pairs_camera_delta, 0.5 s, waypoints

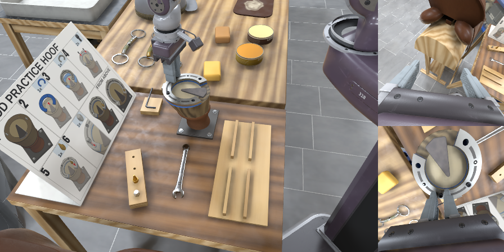R -45 -145 875, 5 67 74, -44 68 -59, 17. L 272 237 308, -70 56 44, -15 -73 67, 94. Base. Camera 699, -5 -67 -74

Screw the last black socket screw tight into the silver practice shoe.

R: position x=+0 y=+0 z=+0 rotation rx=-3.0 ry=-42.5 rz=-46.7 | L: position x=+0 y=+1 z=+0 rotation rx=+0.0 ry=+0.0 rz=+0.0 | base forward=+1 left=+0 turn_left=+0.0
